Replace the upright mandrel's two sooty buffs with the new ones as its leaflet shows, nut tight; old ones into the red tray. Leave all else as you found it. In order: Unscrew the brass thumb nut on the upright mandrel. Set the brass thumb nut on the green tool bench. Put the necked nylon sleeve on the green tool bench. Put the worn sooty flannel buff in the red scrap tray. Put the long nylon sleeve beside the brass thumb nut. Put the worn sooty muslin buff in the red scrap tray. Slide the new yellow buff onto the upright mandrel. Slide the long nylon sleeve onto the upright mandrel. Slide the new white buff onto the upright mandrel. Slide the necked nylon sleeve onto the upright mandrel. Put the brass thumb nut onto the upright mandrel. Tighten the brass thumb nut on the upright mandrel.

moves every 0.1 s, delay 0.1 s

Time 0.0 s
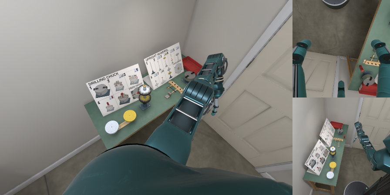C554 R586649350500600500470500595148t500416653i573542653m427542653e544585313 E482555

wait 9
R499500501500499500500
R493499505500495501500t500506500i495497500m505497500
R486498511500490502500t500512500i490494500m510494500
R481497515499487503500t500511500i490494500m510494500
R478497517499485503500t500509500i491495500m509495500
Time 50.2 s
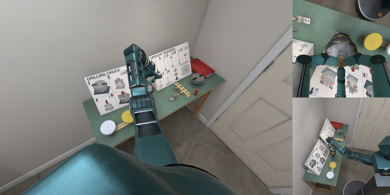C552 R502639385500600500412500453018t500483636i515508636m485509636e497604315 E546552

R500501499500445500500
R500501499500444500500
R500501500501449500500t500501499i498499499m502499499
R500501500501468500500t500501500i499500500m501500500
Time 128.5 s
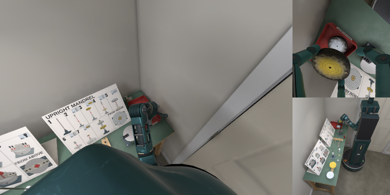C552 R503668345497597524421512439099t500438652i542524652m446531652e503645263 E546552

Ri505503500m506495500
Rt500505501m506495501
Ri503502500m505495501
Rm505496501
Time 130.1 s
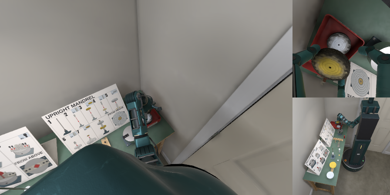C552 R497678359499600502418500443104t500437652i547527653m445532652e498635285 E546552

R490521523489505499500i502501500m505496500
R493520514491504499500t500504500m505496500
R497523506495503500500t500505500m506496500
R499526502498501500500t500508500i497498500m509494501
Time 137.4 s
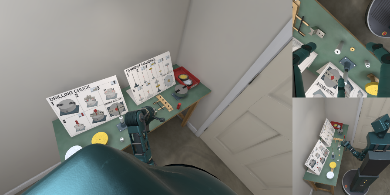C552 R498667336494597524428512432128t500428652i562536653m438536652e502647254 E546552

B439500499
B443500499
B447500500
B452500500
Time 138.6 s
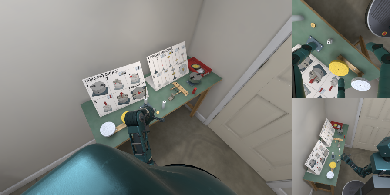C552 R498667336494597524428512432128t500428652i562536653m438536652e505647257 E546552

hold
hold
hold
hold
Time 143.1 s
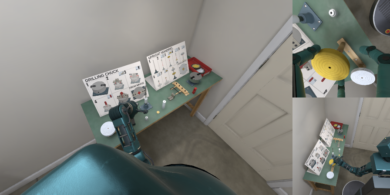C552 R475665349490597523439512422105t500438652i549528653m445532652e495642271 E546552

R507452522500506500500t500509500i495497500m513493500
R510454524500506500500t500513500i490494499m517490499
R514456525500507500500m517491500
R518458527500508500500t500510500i498499500m513493500
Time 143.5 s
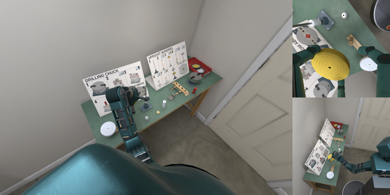C552 R478646358492597523433512427099t500438652i542524652m446531652e491633287 E546552

R521465531500510500500t500508501i504502501m511494501
R523473536500510499500t500507501i506504501m509495501
R523484541500509499500t500507500i506503500m508496500
R521492542501508500500t500506500i504503500m507496500
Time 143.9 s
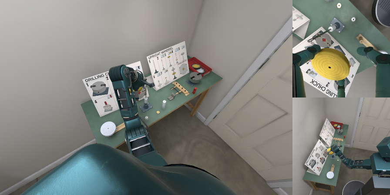C552 R487632372496597524424512437102t500438652i545526653m445532652e491621301 E546552

R516499536501507500500t500505500i503502500m507497500
R511502526501505500500i503502500m506497500
R506502513
Rm507497501
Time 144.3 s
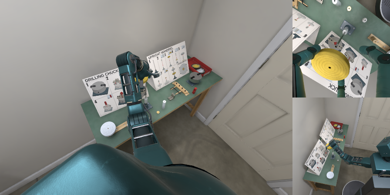C552 R493632385498597524418512444105t500438652i549528653m445532652e493614307 E546552

R500500500t500508501i496498500m512494501
Rt500511500i491495499m517491500
R501500499t500517500i485491499m522488499
R506502492t500516499i489494499m521489499
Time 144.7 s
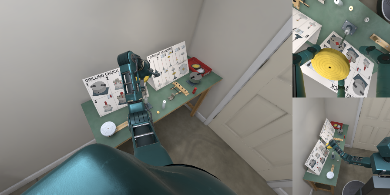C552 R494632385498597525418512444100t500438653i544525652m446531652e494615307 E546552

R513505485t500513500i498499500m516492500
R517507482t500510500i506503501m513494500
R517507482t500508500i508505501m511495500
R512507487t500507500i508505500m509496500
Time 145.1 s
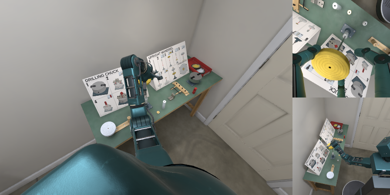C552 R499634380498597525418513444098t500438653i540523653m446531652e497621303 E546552

R506507494t500506500i506504500m508497500
R501507499t500505500i505503500m508497500
R500507500t500504500m508497500
R500506500i502501500m507497501
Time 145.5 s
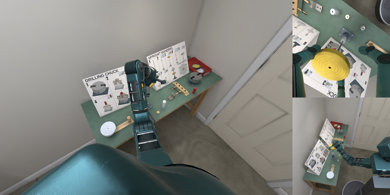C552 R501637377498597525418512444104t500438652i548528653m445532652e498623301 E546552

R500505500i502501500m507498501
R500503500m506498501
Rt500507500i498499500m510495500
Rt500511500i492496500m516492500
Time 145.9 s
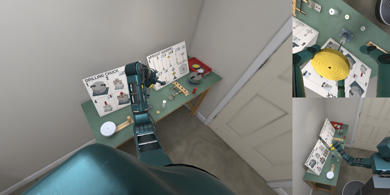C552 R501639377498597525418512444106t500438652i549529653m445532652e498624300 E546552

Rt500516500i485492499m523488499
R500502500t500517500m522489499
R500511500t500513500i497498500m517492500
R500522500t500510500i505503500m513494500
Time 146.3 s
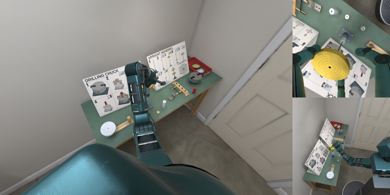C552 R501640377498597525418512444094t500438652i537521652m446531652e498624300 E546552

R500530500t500509500i508505500m511495500
R500534500t500507500i508505500m509496500
R500535500t500506500i506504500m508497500
R500536500t500505500i505503500m508497500
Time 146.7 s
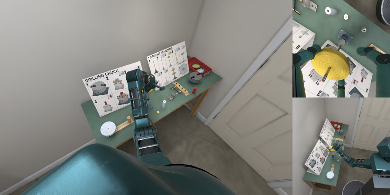C552 R501652377498597524418512444101t500438652i545526652m445531652e499629295 E546552

R500536500m507498500
R500535500t500505500i503502500m507498500
R500532500m506498500
R499529500t500504500
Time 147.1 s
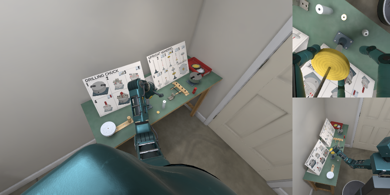C552 R501667377498597524418512444105t500438652i549528652m445532652e500632290 E546552

R499522500m506498501
R499514500t500507501i497498501m510495501
R500506500t500510500i494496500m513494500
R500502500t500513500i491495500m516492500
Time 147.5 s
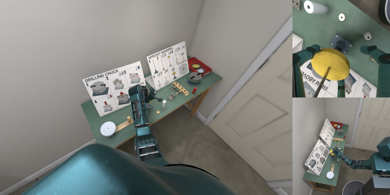C552 R501675377498597525418512444105t500437652i549528652m446531652e500633289 E546552

Rt500514500i492496499m516492500
Rt500511500i498499500m513494500
Rt500507500i502501500m509496500
Rt500502500i502501500m503499500
Rt500499500m499500500
Rt500499500i501501500
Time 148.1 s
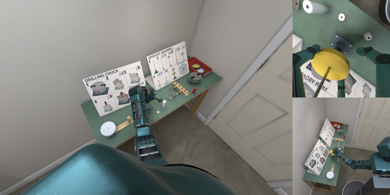C552 R501675377498597525418512444103t500435652i544525652m444532652e500633289 E546552

Rt500499500i502501500m499501500
Rt500498500i503502500m498501500
Rt500495500i507504500m495503500
Rt500490500i515509500m491505500
Rt500494500i515509500m494503500
Rt500499500m499501500
Rm502499501
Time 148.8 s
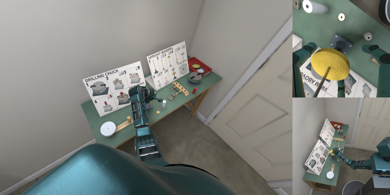C552 R501675377498597525418512444126t500427652i559534653m437536652e500633289 E546552

Rt500502500m502499500
hold
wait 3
R500487500
R500475500t500503500i497499500m503498500
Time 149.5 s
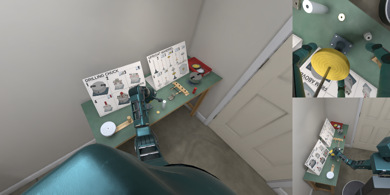C552 R501675377498597525418512444124t500430652i561535652m439535652e500633289 E546552

R501469500t500508500i493496500m508495500
R503473498499500500500t500511500i489494500m511493500
R510482495498500500500t500509500i489494500m511493500
R516493491497501499500t500506500i489494500m511494500
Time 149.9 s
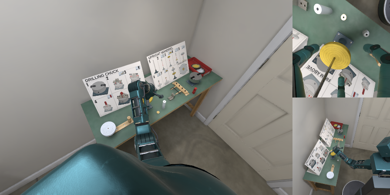C552 R502663377498597524418512443105t500439652i553530652m448530652e501632291 E546552

R519500490497501499500t500504500i489494500m511494500
R519502490498502500500t500505501i489494499m511494498
R520502492498503500500t500507501i490494494m511494493
R520502493498503500500t500509500i490494489m510494488
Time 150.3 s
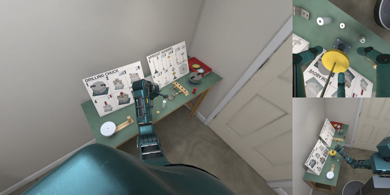C552 R510663372498598521417511445080t500445653i539523652m461522651e504633290 E546552

R521502496498502499500t500511497i489494486m510494487
R521502499497502499500t500512492i492495490m503498493
R521502504497502500500t500512489i497498495m503498496
R520502508497502500500t500512487i498499498
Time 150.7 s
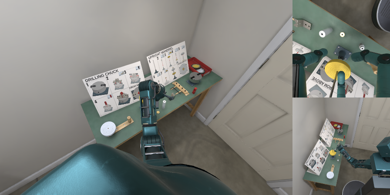C552 R518664371500598517415509447053t500460647i527515637m472516638e507633291 E546552

R519502511497501500500t500508496i498499499m503498498
R516503514496500499500t500502501i493496496m508496496
R515505515496499499500t500497501i500500501m501500500
R513507515496498500500t500501496i502501501
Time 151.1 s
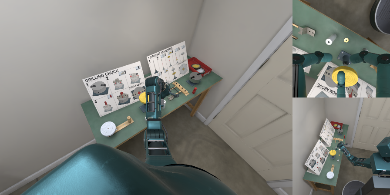C552 R526665376500599512415507448040t500468641i523513635m477513635e510627297 E546552

R512511513496498500500t500500498i501500501m499500501
R511513512496498500500t500505497i494496497m506496497
R510516510496498500500t500499499i500500499m500500499
R510516509496498500500t500501498i503502501m497502501
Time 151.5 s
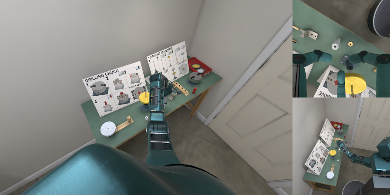C552 R531670381500600505417503445037t500470638i522512635m478512635e513621303 E546552

R509517508497498500500
R508515506498499500500
R505509503499499500500
R502503501
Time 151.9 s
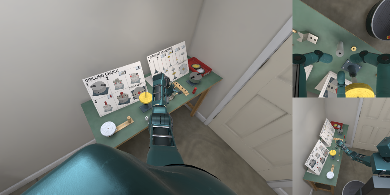C552 R534677384499600500418500443043t500470636i526515636m474515636e515616308 E546552

hold
hold
R501510500500500499500
R502521500
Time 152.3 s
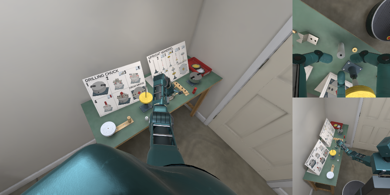C552 R535677384500600501418500443043t500470636i526515636m474515636e515616308 E546552

R501526500
R501525501500501500500
R500521500
R500515500
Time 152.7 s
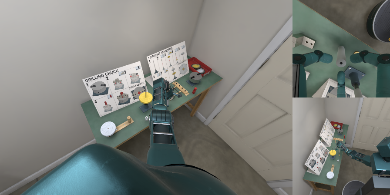C552 R535688384500600500418500443043t500470636i526515636m474515636e515612311 E546552

R499508500
hold
R500500500
Rt500504500i498499500m502499500
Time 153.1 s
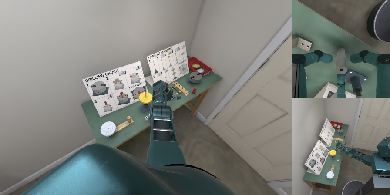C552 R535691384500600500418500443043t500470636i526515636m474515636e515610312 E546552

Rt500509500i493496500m507496500
Rt500512500i490494500m510494500
Rt500510500i490494500m510494500
Rt500502500i499499500m503498500
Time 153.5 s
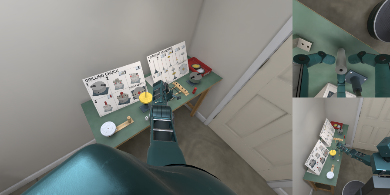C552 R535691384500600500418500443025t500480636i519511637m481511636e515611312 E546552

Rt500498499i497498498m503499498
Rt500501497i494496495m506497495
Rt500505496i490494493m509495493
hold
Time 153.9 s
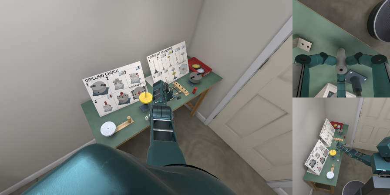C552 R535691384500600500418500443020t500481635i515509635m485509635e515611312 E546552

R500500500t500506497i491495495m509495495
hold
hold
hold
